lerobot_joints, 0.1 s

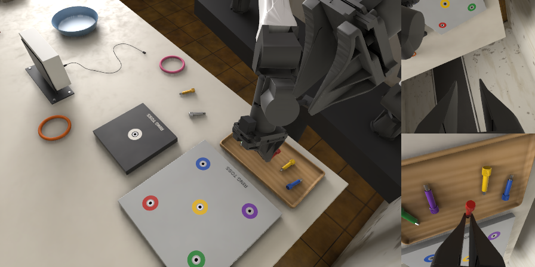R joints 58 63 42 52 94 63, 351 208 839, 27 29 -92, 6 95 32, 7. L joints 5 -11 90 49 89 -12, 424 273 1136, 77 -8 -63, 23 96 15, 34. Camera 687 411 1406, -34 -48 -81, -85 53 4
{"right_j1.pos": 57.6, "right_j2.pos": 63.1, "right_j3.pos": 42.0, "right_j4.pos": 52.0, "right_j5.pos": 94.0, "right_j6.pos": 62.5, "right_grip.pos": 9, "left_j1.pos": 5.2, "left_j2.pos": -10.5, "left_j3.pos": 90.1, "left_j4.pos": 49.4, "left_j5.pos": 89.2, "left_j6.pos": -11.7, "left_grip.pos": 45}

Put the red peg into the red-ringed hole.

{"right_j1.pos": 53.3, "right_j2.pos": 66.4, "right_j3.pos": 34.2, "right_j4.pos": 60.0, "right_j5.pos": 80.9, "right_j6.pos": 71.8, "right_grip.pos": 4, "left_j1.pos": 5.2, "left_j2.pos": -10.5, "left_j3.pos": 90.1, "left_j4.pos": 49.4, "left_j5.pos": 89.2, "left_j6.pos": -11.7, "left_grip.pos": 45}
